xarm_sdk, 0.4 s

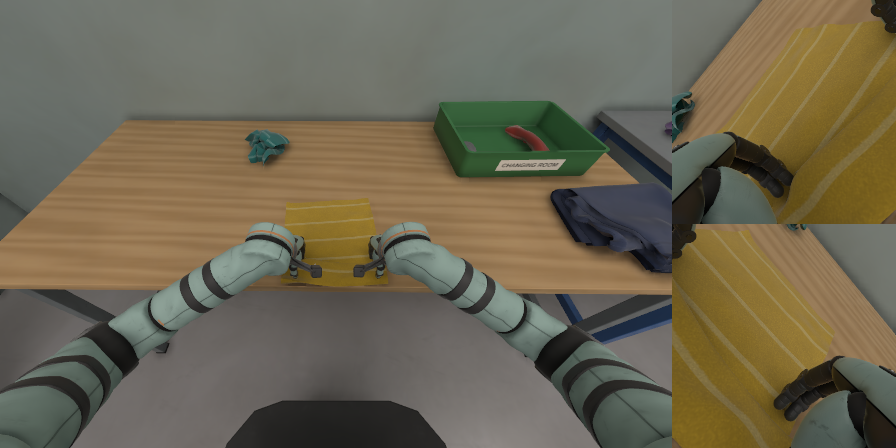R 459 -95 18, -9 -1 -100, 99 9 -9, 41, tips 13 13 105, 18 66 106, 3 66 105. L 458 91 17, -9 1 -100, -99 8 9, 40, tips 13 -13 104, 18 -66 105, 4 -65 105. Base. Head 0 42. Camera 152 0 543, 63 0 -77, 0 -100 0
right.set_servo_cartesian([459.1, -94.6, 17.8, -174.9, -0.1, 95.2])
right.set_gripper_position(431)
right.move_thumb(12.9, 12.6, 104.6)
right.move_index(17.8, 66.1, 105.6)
right.move_middle(3.5, 66.0, 105.3)
left.set_servo_cartesian([458.4, 91.0, 17.5, 174.9, 0.3, -94.9])
left.set_gripper_position(423)
left.move_thumb(12.6, -12.8, 104.3)
left.move_index(17.8, -65.6, 105.3)
left.move_middle(3.6, -65.3, 105.3)
base.move(0.0, 0.0, 0.0)
head.move(0.0, 42.1)

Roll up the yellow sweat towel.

right.set_servo_cartesian([457.6, -94.6, 17.0, -174.9, -0.2, 95.2])
right.move_thumb(13.1, 11.9, 104.7)
right.move_index(17.6, 65.9, 105.8)
right.move_middle(3.1, 66.2, 104.9)
left.set_servo_cartesian([457.9, 90.9, 16.2, 174.8, 0.3, -94.9])
left.move_thumb(12.8, -12.6, 104.4)
left.move_index(17.9, -65.8, 105.8)
left.move_middle(3.7, -65.4, 105.2)
base.move(0.0, -0.1, 0.0)
